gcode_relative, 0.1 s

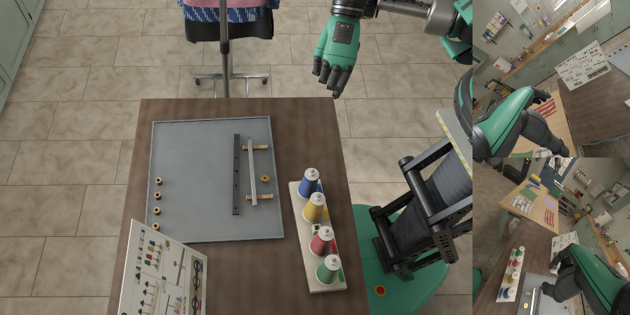R 433 -56 487, -1 2 -100, 44 90 2, 17, tips 15 25 124, 15 69 125, 6 44 74, -10 40 66, -21 39 60. L 416 502 564, 1 1 -100, -100 0 -1, 96, tips 15 12 123, 21 -106 124, 4 -106 125, -13 -107 122, -28 -104 102. Base. Camera 730 469 1109, -9 -53 -84, -98 18 -1

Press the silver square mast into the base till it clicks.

T1 G91 G1 X0.0 Y0.0 Z0.0 A0.0 B0.0 C0.0 S21.1
T1 M100 (thumb) 0.0 -3.0 1.0
T1 M100 (index) 0.4 6.2 1.0
T1 M100 (middle) -0.9 0.4 4.3
